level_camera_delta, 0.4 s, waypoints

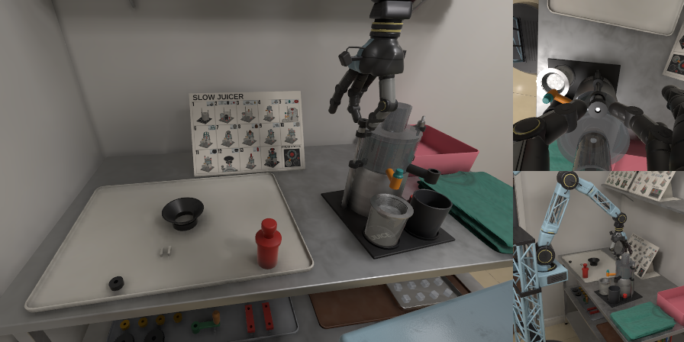R 271 205 615, 0 100 1, -30 -1 95, 31, tips 0 -29 175, 30 95 176, 0 25 177, -30 95 176. Camera 500, 1 51 86, 100 -1 0

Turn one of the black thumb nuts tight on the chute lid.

R500500500500416500502t500500501i500527484m500502501r500524486
